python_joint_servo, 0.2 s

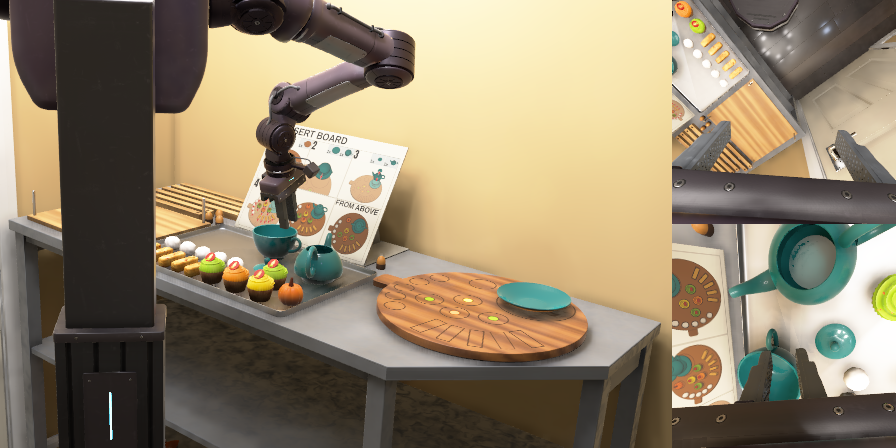R joints 45 63 -77 101 -58 -39 67, 431 -339 119, 22 -19 -96, -73 62 -29, 24. L joints 150 19 -137 83 -81 56 135, 513 189 592, 0 0 -100, 0 100 0, 110. Torso joints 910. Base. Camera -1384 -116 665, 94 -17 -29, -16 -99 5
right.servo_j([0.786, 1.105, -1.341, 1.767, -1.018, -0.686, 1.166])
right.gripper.move(0.024)
left.servo_j([2.610, 0.329, -2.395, 1.455, -1.410, 0.979, 2.351])
left.gripper.move(0.110)
torso.move(0.910)
base.move(0.000, 0.000, 0.000)

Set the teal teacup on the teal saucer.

right.servo_j([0.827, 0.982, -1.321, 1.659, -1.088, -0.619, 1.098])
left.servo_j([2.610, 0.330, -2.394, 1.456, -1.411, 0.979, 2.352])
